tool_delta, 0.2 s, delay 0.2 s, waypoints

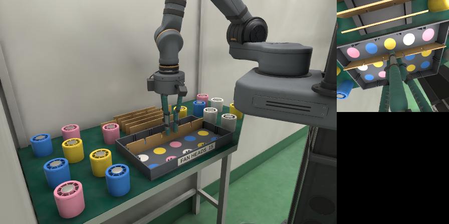R 1 337 707, 0 100 0, 37 0 93, 22. Base. Camera 389, 0 36 93, 100 1 0

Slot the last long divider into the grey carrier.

R521512463500500500506
